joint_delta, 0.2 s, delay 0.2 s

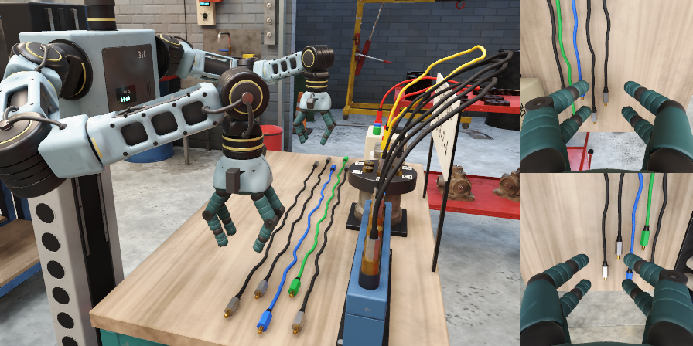R joints 59 53 -47 92 71 -107 29, 509 -324 103, 0 0 -100, 100 0 0, 41, tips 19 -29 131, 19 28 131, -19 28 131, -19 -28 131. L joints 63 50 -54 94 74 -105 36, 507 280 103, 0 0 -100, -100 1 0, 41, tips 18 29 131, 19 -28 131, -19 -28 131, -19 28 131. Torso joints 635. Base. Camera 705 -871 417, -28 90 -34, 95 30 0

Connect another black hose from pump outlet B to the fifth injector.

R474505494503491528488475t500513500i500488500m500486500r500512500 L477501492498486527496475t500487500i500513500m500512500r500488500
